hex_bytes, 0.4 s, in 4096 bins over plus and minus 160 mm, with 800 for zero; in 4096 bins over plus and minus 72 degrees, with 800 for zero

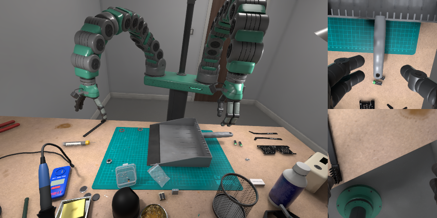R -319 378 618, -8 100 3, -94 -9 34, 126, tips 0 -75 145, 12 74 147, -12 74 147. L 250 287 490, 0 100 0, -4 0 100, 48, tips 0 33 146, 12 -32 147, -12 -32 147. Camera 1214, 4 48 88, 100 -7 0

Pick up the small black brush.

8017798168008008000008008008008008008008008008008008008008008008009DA800800800800800800800800800
